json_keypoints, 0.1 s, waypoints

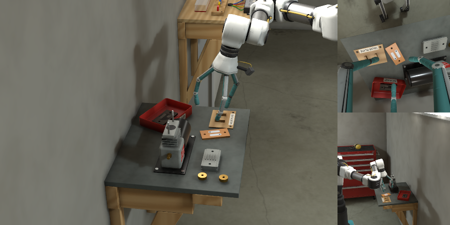R 494 -189 896, 22 0 -97, 76 63 17, 103, tips 0 -56 200, 50 29 200, -52 30 200. Base. Camera 567 1456 1832, 4 -87 -50, -100 -3 -4
{"arm": {"points": [467.1, -189.4, 1012.6, 447.3, -227.9, 884.9, 540.7, -151.0, 906.4], "thumb": [0.0, -56.5, 199.8], "index": [49.9, 28.8, 199.8], "middle": [-51.5, 29.7, 199.8]}, "base": [0.0, 0.0, 0.000]}

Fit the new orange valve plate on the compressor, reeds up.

{"arm": {"points": [468.0, -176.8, 966.4, 423.2, -185.3, 845.8, 516.1, -168.8, 847.0], "thumb": [0.0, -40.7, 195.8], "index": [36.6, 20.9, 198.8], "middle": [-38.0, 21.6, 199.8]}, "base": [-0.8, 0.0, 0.000]}
